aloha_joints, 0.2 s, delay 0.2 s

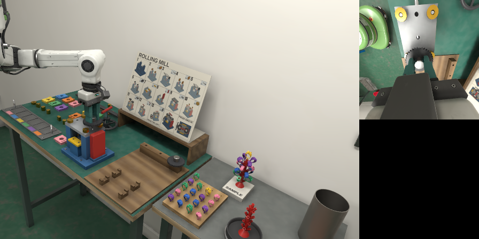R joints -72 69 93 120 -70 -98 -152, 674 56 195, 0 0 -100, 97 26 0, 26. Torso joints 570. Base. Camera 179 -851 741, 66 59 -46, 71 -70 12
[-1.253, 1.203, 1.621, 2.098, -1.223, -1.711, -2.661, 0.28, 0.570, 0.000, 0.000, 0.000]

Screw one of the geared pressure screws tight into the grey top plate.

[-1.259, 1.194, 1.635, 2.095, -1.207, -1.703, -2.655, 0.00, 0.571, 0.000, 0.000, 0.000]
